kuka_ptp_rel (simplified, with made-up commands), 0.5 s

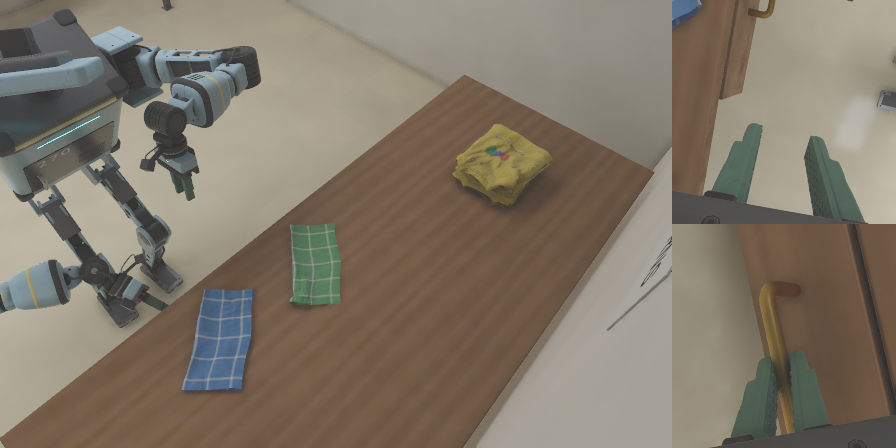R joints 80 38 -82 108 -1 -48 -7, 574 -79 696, 77 38 -52, 56 0 83, 12. L joints 133 37 -83 114 -85 90 -11, 480 112 949, 16 -11 -98, -99 -2 -16, 35. Torso joints 315. Base. Camera 1295 -261 1903, -39 47 -79, 74 67 4

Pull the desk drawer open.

R: PTP_REL {A1 -0.85, A2 0.42, A3 0.06, A4 1.57, A5 -0.90, A6 -1.07, A7 0.26}
R: GRIP(0.4)
